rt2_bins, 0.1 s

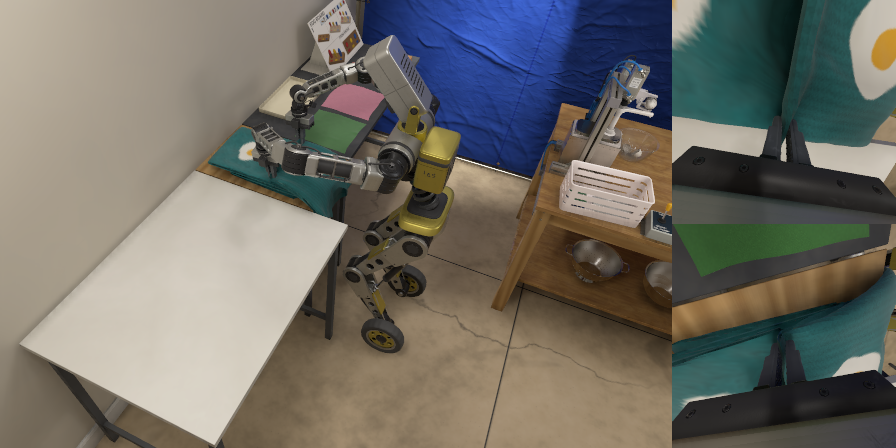R 519 -86 85, -9 11 -99, -100 2 9, 8. L 523 155 84, -10 -10 -99, -100 2 9, 8. Base. Camera -259 1431 1385, 25 -64 -73, -91 -40 4

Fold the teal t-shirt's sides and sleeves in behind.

0 134 128 128 129 125 128 240 134 128 128 127 126 128 240 128 128 128
